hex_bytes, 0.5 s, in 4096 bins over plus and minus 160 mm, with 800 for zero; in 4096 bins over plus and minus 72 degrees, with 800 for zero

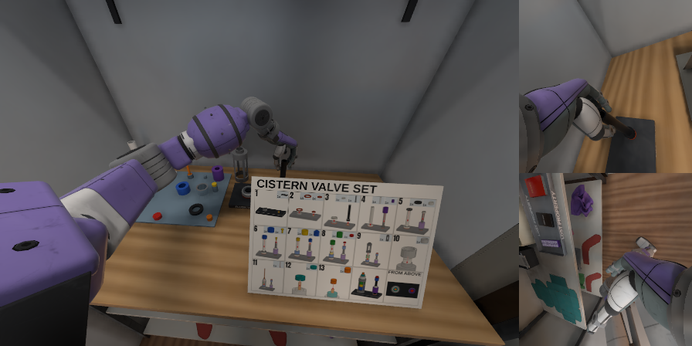R 121 660 -102, -75 13 65, 22 97 6, 96, tips 15 -12 123, 21 106 124, 4 106 125, -13 107 122. L 86 346 499, -1 100 0, -85 0 -53, 27, tips 15 -25 124, 24 -66 126, 6 -67 125, -10 -40 61. Base. Head 35 37. Camera 1336, 0 61 79, 100 0 0

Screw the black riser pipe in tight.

8008008008008008000008008008008008008008008008008008008007F57FD8097FF8031F7BB78008008008008008008008008008007FE828800800800800800
